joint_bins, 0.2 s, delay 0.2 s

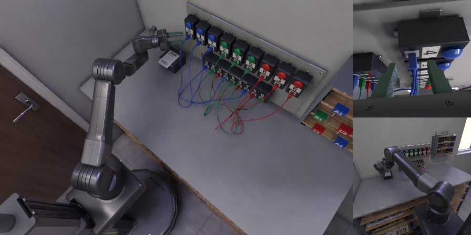R joints -29 73 49 -99 76 -147, 836 200 254, 71 -70 1, -1 0 100, 45. Torso joints 529. Base. Camera 230 -451 1145, 25 37 -90, 66 -74 -12

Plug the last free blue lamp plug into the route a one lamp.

116 116 153 130 133 138 104 128 128 128 128
